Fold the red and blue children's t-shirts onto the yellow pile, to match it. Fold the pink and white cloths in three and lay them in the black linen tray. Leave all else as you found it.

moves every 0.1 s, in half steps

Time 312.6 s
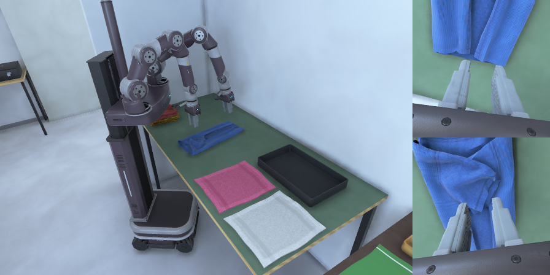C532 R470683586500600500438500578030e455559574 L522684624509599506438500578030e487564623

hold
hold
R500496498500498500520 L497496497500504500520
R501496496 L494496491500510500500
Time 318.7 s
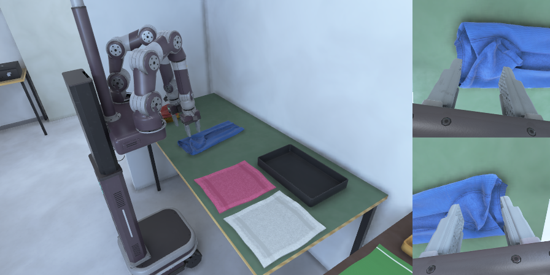C532 R471678554507599510417511446050e457554533 L450678582512599502583489555050e427553579

B494480534
B496487523
B498494511
hold
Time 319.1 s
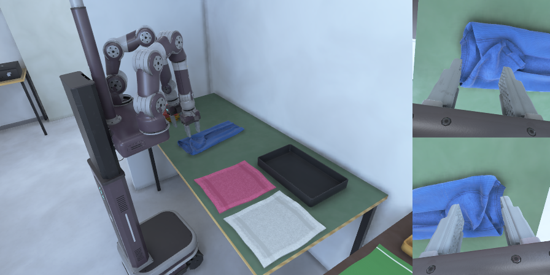C532 R471678553506599511420511441050e459554532 L449678580512599503579489560050e425553575

hold
hold
hold
hold
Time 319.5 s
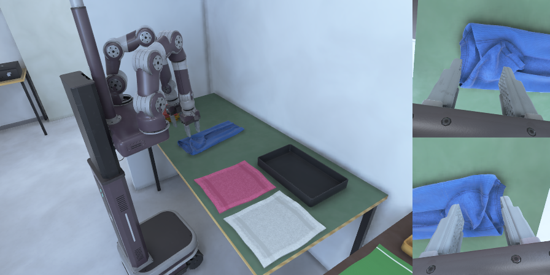C532 R471678554506599510420511441050e459554532 L448678580512599503579489560050e425553575

R500500498 L500500498
R498512499e500512500 L498512499e500512500
R498528500e500530500 L498528500e500530500
R498542500e500542500 L498542500e500544500
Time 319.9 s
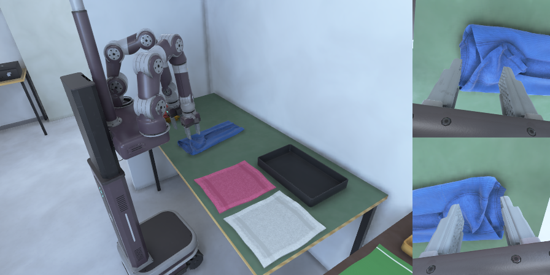C532 R470682554506599510420511441050e459557532 L449682581512599503579489560050e425556575

R500548500e500550498 L500548498e500550500
R500548498e500550498 L500548498e498550499
R497540497e500542500 L498540499e498542500
R498526499e498530499 L498526499e498530499
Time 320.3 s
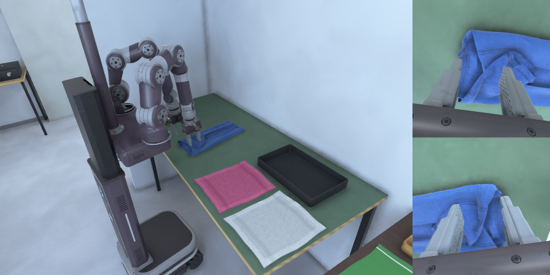C532 R471692553506599510420511441050e459567532 L449692580512599503579489560050e425567575

R498510500e498514499 L498510499e498514499
Re500502502
hold
hold
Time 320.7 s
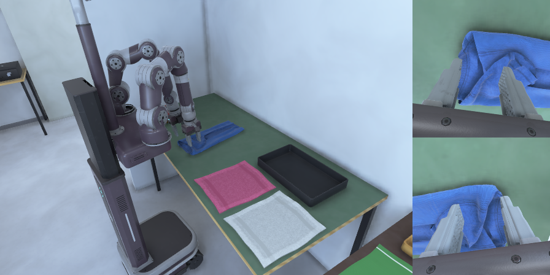C532 R470693554506599510420511441050e458569532 L448693580512599503579489560050e424568575

Re500502498 Le500502500
hold
hold
R496502499500500500496 L496502501500500500497
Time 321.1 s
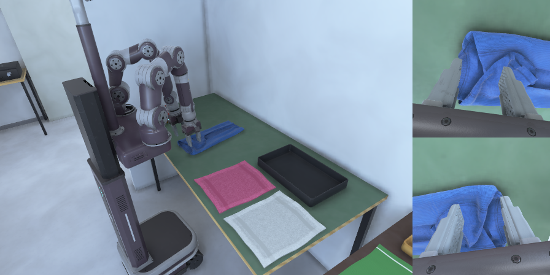C532 R470693553506599510420511441049e458569531 L448693580512599503579489560050e424568575

R494506501 L494508501
R491514504498498500500 L488516503500498502500
R486522503498496500500 L484522504499496502500
R486528503499494502500 L483530506499496502500
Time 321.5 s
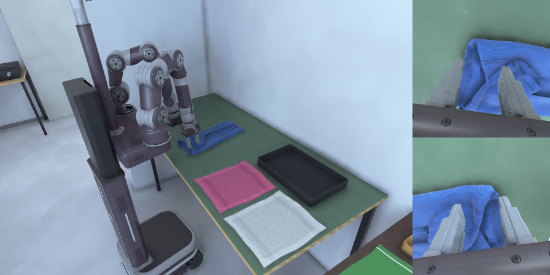C532 R468697554505599509421510439046e457572533 L446697581510599502578491561047e425571576

R488532503497496503500 L485534506499496502500
R492534502 L492536502
R496536499500498500500 L496536499500498502500
R498532499 L498532499
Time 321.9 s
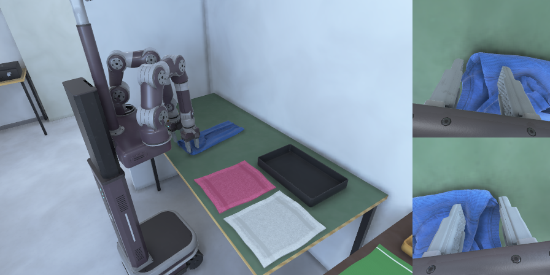C532 R467705555504600508422508438046e458579536 L444706582508600502577492563047e425579577

R498528499 L500526498
R500520500 L500518498
R500510500 L498512500
R498504499500500500500
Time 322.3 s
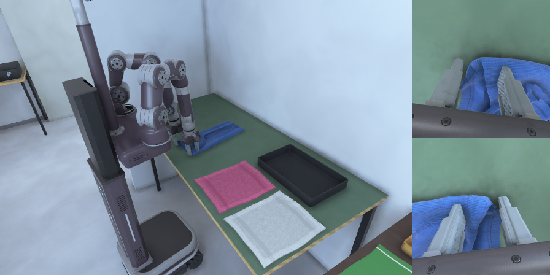C532 R467709555504600508422508438046e458584536 L444710582508600502577492563047e425584577

R498500499
L500498498
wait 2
R500500498 L498500499
R500502498 L498502499
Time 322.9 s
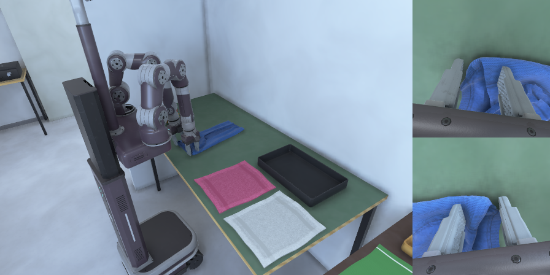C532 R467710555504600508422508438046e458584537 L444710582508600502577492563047e425584577

R498504499 L500504498
R498504500 L500504498
R500504500 L498502500
R500504498 L498502500
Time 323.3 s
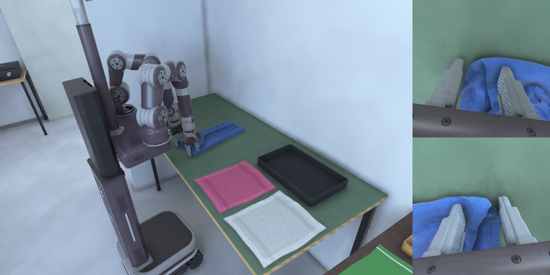C532 R467711555504600508422508438046e458586537 L444711582508600502577492563047e425585577

L500504498
R498502499 L500504498
R498504499
R500504500 L498502499
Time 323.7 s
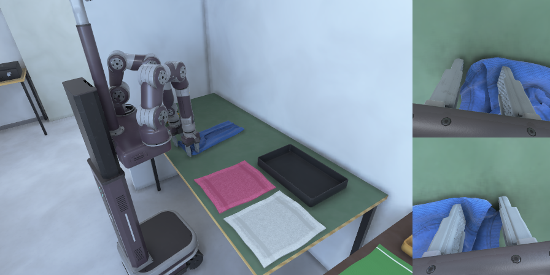C532 R467712555504600508422508438046e458587536 L444712582508600502577492563047e425586577

R500502498 L498504499
R498502499 L500504500
R498504499 L500502500
L500502498
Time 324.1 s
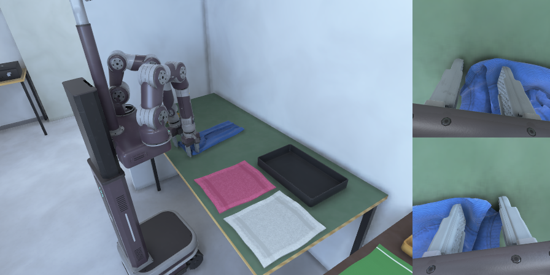C532 R467712555504600508422508438046e458587537 L444713582508600502577492563047e425587577

hold
hold
hold
R507504504500500500490 L505502505500500500460
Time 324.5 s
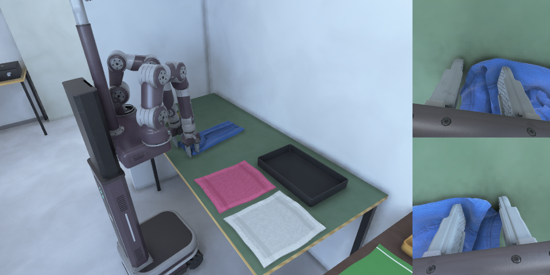C532 R467712555504600508422508438044e458587537 L445713582508600502577492563047e425587577

R513504511500500500490 L513504511500500498460
R518504514500500500490 L518504516500500498460
R518504514500500500490 L514506515500500500492
R511504510500500500490 L510508508500500500495
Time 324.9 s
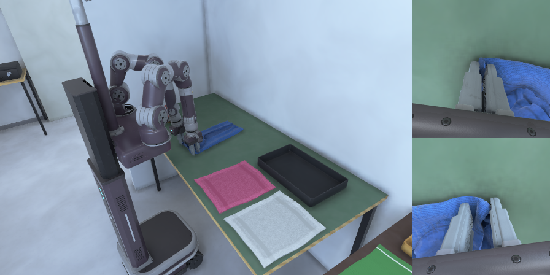C532 R470712558504600508422508438017e462587541 L448713585509600502577491563008e428587579

R505504505500500500490 L505506503
R502504500500500500491 L500506502
R500504500500500500492
hold
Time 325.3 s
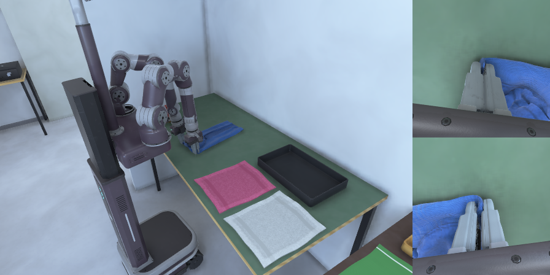C532 R471712558504600508422508438009e462587541 L448713585509600502577491563004e429587580

R500506498500500500495
R500506498500500500495
hold
R499504496498500500500
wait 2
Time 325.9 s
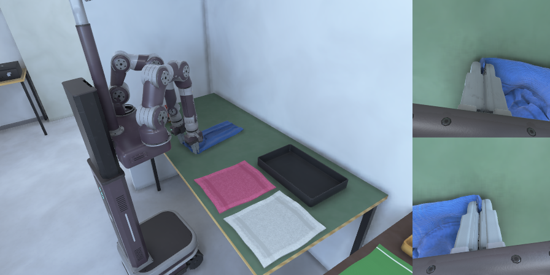C532 R471712558504600509422509438005e462587540 L448713585509600502577491563004e429587580

hold
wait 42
R500498498 L500500500
R500490498 L500492500
R502478500500500500500 L500478502
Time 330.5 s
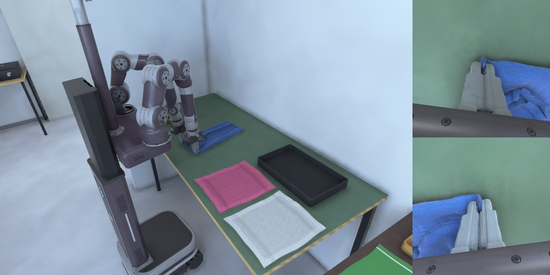C532 R471710558504600508422508438005e462586540 L448711585509600502577492563004e429586580

R505464503501500498500 L500464502501500498500
R505452505503500497500 L505454505
R506448507503500497500 L508448506501500498500
R510450508501500498500 L510448508501500498500
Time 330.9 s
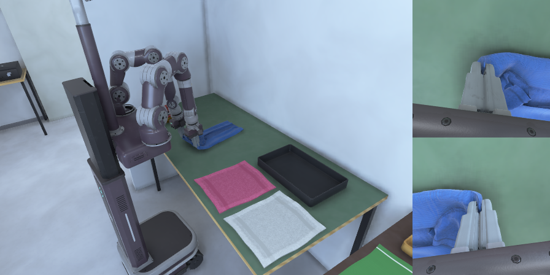C532 R472700559506599511422511438005e461577538 L450701587511599503577489563004e428577580

R515452511501500498500 L513450511501500498500
R516454513503500497500 L514454513501500498500
R516454515 L514456513503500497500
R518454516503500497500 L518456516503500495500
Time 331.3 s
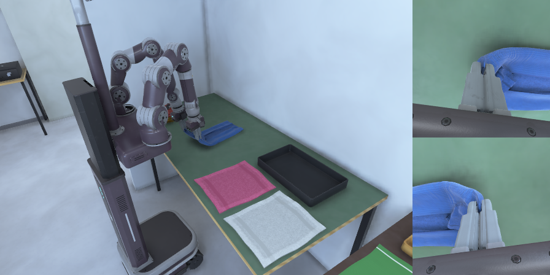C532 R476690562507599512423513438005e462567538 L454691590514599505577486562004e427568581

R523456519503500497500 L523456519
R526462520503500497500 L524460521501500498500
R528468520 L526466520503500497500
R526470520502500500500 L526468520
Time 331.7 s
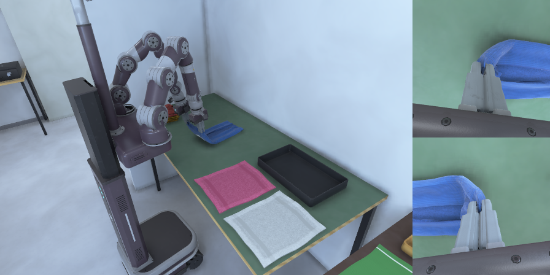C532 R482682567509599514423516438005e464561537 L459683594516598506577483562004e429560583

R523472519504500499500 L523472519501498498500
R525476518503500497500e508488498 L521476519501500498500e499494504
R528478522503500497500 L527476524501500496500
R531478525503500497500 L532476527501500496500
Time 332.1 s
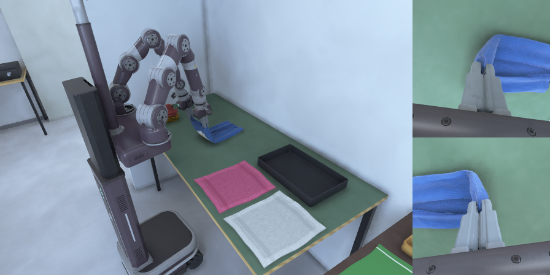C532 R488677572510598517423518439005e465558536 L465678599518598507576481562004e428557584

R536478528503500495500 L534476529503500495500
R538476530503500495500 L536476530
R538480530503500497500 L537478532503500497500
R541482531503500497500 L539480533505500495500
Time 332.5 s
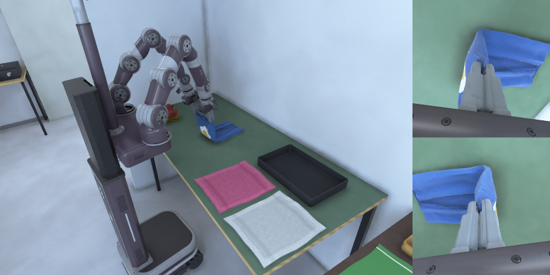C532 R496672579512597519424521439005e467559536 L474673606521597509576478562004e428557586

R541486533503502495500 L539486533
R539492533503500495500 L539490533503500495500
R539496533505500495500 L539494533503500495500
R541498531 L539498533503498497500
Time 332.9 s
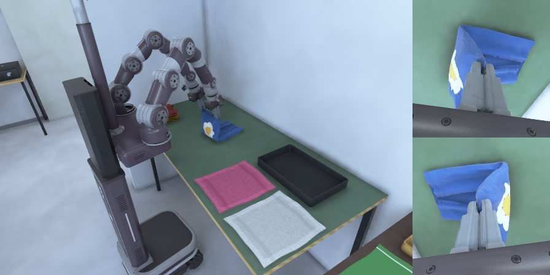C532 R505671586515597521424525440005e470562537 L483671613523597510575475561004e430560589

R541502531503500497500 L539502533505498497500
R541506533505500495500 L539506533505500495500
R541508533 L539508531503500495500
R541510531503500495500 L539508531503500495500
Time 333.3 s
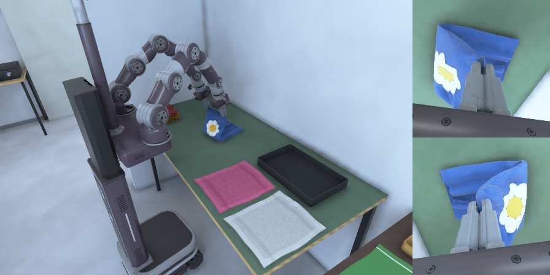C532 R515673594517596522425527440005e474568541 L492673621526596513574472561004e434565592

R538512530505500495500 L537510532503500495500
R536514530 L536512530505500495500
R536518528503500497500 L536518528505500495500
R536524528505500495500 L534524529503500495500
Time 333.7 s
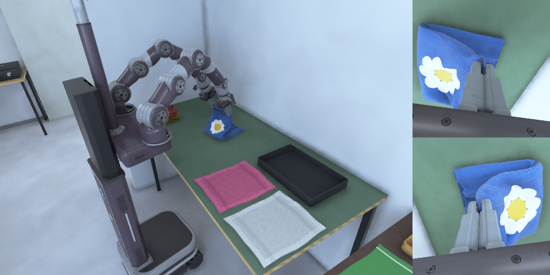C532 R523677601519595525426531441005e479576544 L500677628528595515573469560004e439572596

R534530529505502495500 L534528529503500495500
R531534525505502495500 L532532527505500495500
R528536522505500495500 L526536522
R523538519 L523538519503498495500
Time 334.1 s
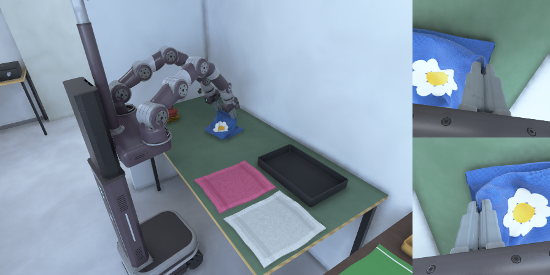C532 R530685606522594527426534442005e483586548 L507685633531594516573466560004e443582599

R520540515503500495500 L520538515504498493500
R517542512505500495500 L516540515
R513544511505500495500 L513542511503500495500
R511548510505500497500 L511546510503500495500
